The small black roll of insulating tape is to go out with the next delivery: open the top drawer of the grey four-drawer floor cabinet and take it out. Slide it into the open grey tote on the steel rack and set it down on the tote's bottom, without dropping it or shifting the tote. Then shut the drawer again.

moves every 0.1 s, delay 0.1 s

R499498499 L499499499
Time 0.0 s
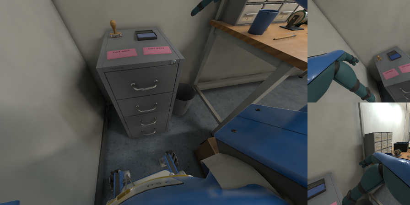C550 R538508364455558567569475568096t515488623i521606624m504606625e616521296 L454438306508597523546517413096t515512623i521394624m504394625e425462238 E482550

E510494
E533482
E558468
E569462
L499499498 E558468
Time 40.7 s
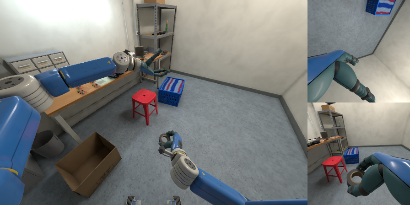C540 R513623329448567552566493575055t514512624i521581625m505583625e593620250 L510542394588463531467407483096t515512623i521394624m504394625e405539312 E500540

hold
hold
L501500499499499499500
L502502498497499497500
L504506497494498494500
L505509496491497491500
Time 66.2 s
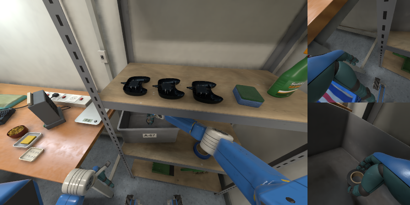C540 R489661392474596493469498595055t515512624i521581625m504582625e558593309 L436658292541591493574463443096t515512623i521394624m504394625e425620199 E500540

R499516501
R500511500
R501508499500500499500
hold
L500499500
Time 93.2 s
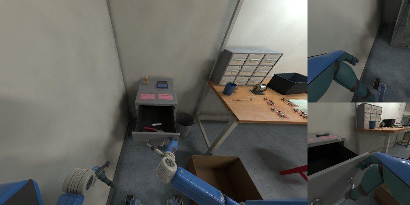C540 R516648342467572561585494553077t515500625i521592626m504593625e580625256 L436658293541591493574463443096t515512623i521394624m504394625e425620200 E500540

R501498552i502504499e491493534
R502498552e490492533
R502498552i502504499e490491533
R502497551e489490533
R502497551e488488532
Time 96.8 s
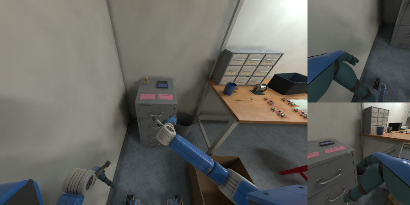C540 R517632367467572561585494553090t515494624i521599625m504599625e576619276 L436658293541591493574463443096t515512623i521394624m504394625e425620199 E500540

hold
R500499499
hold
hold
hold
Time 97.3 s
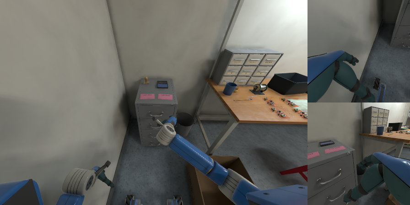C540 R517632367467572561585494553090t515494624i521599625m504599625e576619276 L436658293541591493574463443096t515512623i521394624m504394625e425620199 E500540

done
